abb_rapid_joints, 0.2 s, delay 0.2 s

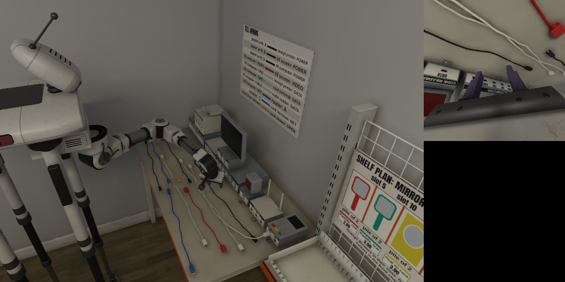R joints -34 84 95 109 -61 -101 -120, 744 -104 881, 30 30 -90, -72 70 0, 52. Torso joints 662. Base. Camera 290 -1094 1850, 34 77 -55, 92 -40 0
MoveAbsJ [-33.7,84.2,94.6,109.5,-61.3,-100.6,-120.3], vmax, fine, tool0;
g_MoveTo 51.6;
Set_torso [661.9];
Set_base [0.0,0.0,0.0];

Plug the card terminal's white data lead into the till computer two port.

MoveAbsJ [-46.7,85.9,96.4,113.8,-63.6,-100.9,-125.9], vmax, fine, tool0;
